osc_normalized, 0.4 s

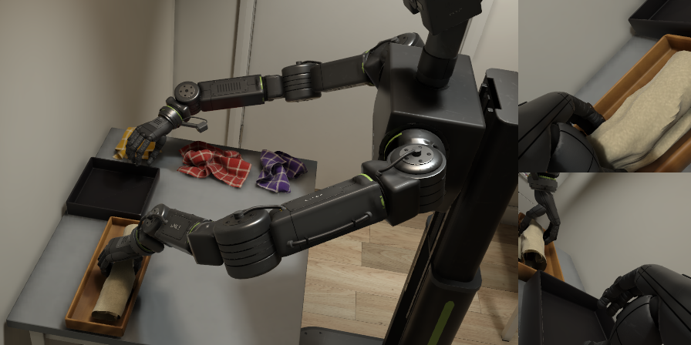R 651 -132 89, 25 44 -86, 43 75 50, 36, tips 12 15 104, 18 64 105, 3 64 105, -11 64 102, -23 66 92. L 609 171 32, 2 -2 -100, -100 6 -2, 39, tips 13 -14 104, 18 -67 105, 3 -65 105, -11 -63 102, -23 -62 92. Base. Camera 286 1093 1111, 5 -78 -63, -98 -15 11

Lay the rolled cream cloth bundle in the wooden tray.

[0.000, 0.000, 0.000, 0.000, 0.000, 0.000, 0.10, 0.000, 0.000, 0.000, 0.000, 0.000, 0.000, 0.000, 0.000, 0.000, 0.000, 0.000, 0.000, 0.000, 0.000, 0.000, 0.000, -0.002, 0.008, 0.003, 0.065, 0.052, -0.05, 0.000, 0.070, 0.009, 0.004, -0.030, 0.000, 0.000, -0.016, 0.002, 0.002, -0.046, 0.003, 0.001, -0.041, 0.000, 0.000, 0.000, 0.000]
